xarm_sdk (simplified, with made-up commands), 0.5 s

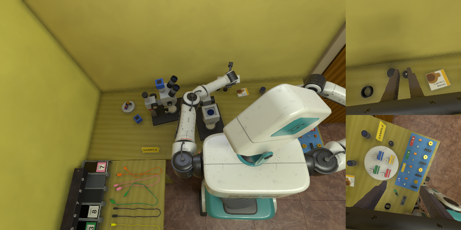R 339 -279 257, -1 0 -100, -98 -18 1, 95. L 672 -1 94, 49 1 -87, 1 -100 0, 22. Base. Camera -135 156 1240, 45 15 -88, 2 -99 -16
right.set_servo_cartesian([338.6, -279.4, 257.4, 179.7, 0.2, -79.8])
right.set_gripper_position(631)
left.set_servo_cartesian([672.1, -1.2, 94.3, 180.0, -29.2, 0.8])
left.set_gripper_position(144)
base.move(0.0, 0.0, 0.0)

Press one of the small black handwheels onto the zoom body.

right.set_servo_cartesian([339.1, -279.7, 257.8, 179.7, -0.1, -79.9])
left.set_servo_cartesian([672.1, -7.8, 75.2, 179.9, -30.0, 0.5])
base.move(0.2, -0.1, 0.0)
